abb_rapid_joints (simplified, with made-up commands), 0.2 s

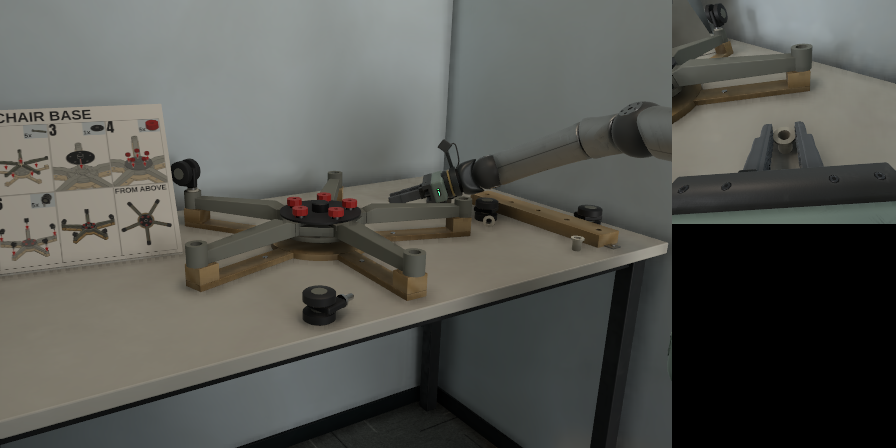R joints 56 90 55 49 28 35 73, 788 -312 29, 86 40 -32, 42 -91 0, 24. Torso joints 460. Camera 75 974 427, 54 -79 -30, -82 -57 1
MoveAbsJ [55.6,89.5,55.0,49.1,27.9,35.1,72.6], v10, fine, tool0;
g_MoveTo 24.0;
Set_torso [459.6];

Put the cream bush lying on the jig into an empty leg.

MoveAbsJ [55.8,88.7,54.9,49.8,28.0,34.9,73.0], v40, fine, tool0;
g_MoveTo 13.9;
